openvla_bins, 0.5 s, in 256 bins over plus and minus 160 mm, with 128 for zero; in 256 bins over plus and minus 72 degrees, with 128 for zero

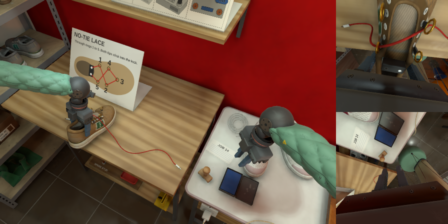R 246 161 803, -25 64 73, 21 77 -60, 24. L -380 72 1027, -18 78 60, 81 46 -36, 78. Base. Camera 928, -1 -62 -79

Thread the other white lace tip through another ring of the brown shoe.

128 128 128 128 128 128 57 131 135 134 128 121 119 255 128 128 128
